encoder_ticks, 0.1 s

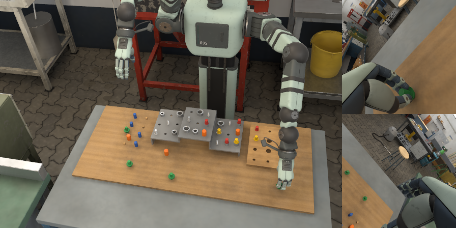R joints 169 -15 -32 103 -39 -31 9, 503 -251 1253, 0 0 -100, 100 0 0, 81, tips 13 -10 103, 18 89 104, 3 90 105, -11 90 102. L joints 107 28 19 66 11 -4 -29, 658 346 887, 0 0 -100, -100 -10 0, 7, tips 13 -28 104, 20 -47 105, 5 -48 105, -8 -34 54. Torso joints 773. Base. Camera 1514 213 2103, -67 -21 -71, -23 97 -7
3974,1877,1686,3220,1606,1699,2153,81,13,-10,103,18,89,104,3,90,105,-11,90,102,3262,2362,2260,2799,2176,2002,1723,7,13,-28,104,20,-47,105,5,-48,105,-8,-34,54,773,0,0,2048

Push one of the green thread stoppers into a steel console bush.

3974,1877,1686,3220,1606,1699,2153,81,13,-10,103,18,89,104,3,90,105,-11,90,102,3267,2363,2260,2802,2178,2001,1723,0,13,-34,103,19,-45,104,5,-45,104,-8,-34,53,773,0,0,2048
